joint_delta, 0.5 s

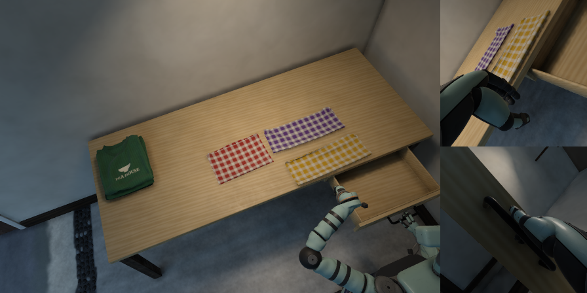R joints 31 59 -82 137 -42 -114 137, 401 -187 678, 84 -1 -54, 54 0 84, 0, tips 55 79 68, 18 63 86, 4 71 93. L joints 105 73 -55 113 110 -98 77, 577 152 914, -5 2 -100, -94 33 6, 26, tips 13 -20 105, 17 -59 105, 3 -59 105. Torso joints 71. Base. Camera 223 761 2394, 50 -11 -86, -36 -93 -9

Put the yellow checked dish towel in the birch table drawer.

R518503492500462473513500t499501500i501505501m500501501 L498499500500499501500500t500501501i500500499m500500500 B500500500
